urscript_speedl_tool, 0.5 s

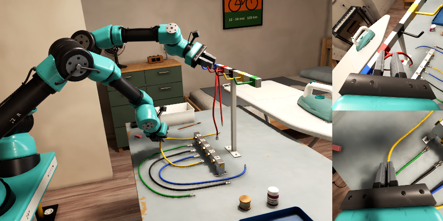R -67 508 1098, 25 76 60, 94 -3 -35, 6. L 173 188 1108, 80 45 -41, -60 51 -61, 17. Camera 1370, -3 33 94, 100 9 0

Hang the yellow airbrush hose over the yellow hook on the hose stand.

speedl(in_tool([0.162, 0.066, -0.203, -0.02, 0.21, -0.20]), a=5) # right
rq_move(255) # right
speedl(in_tool([0.000, 0.000, 0.000, 0.00, 0.00, 0.00]), a=5) # left
rq_move(208) # left
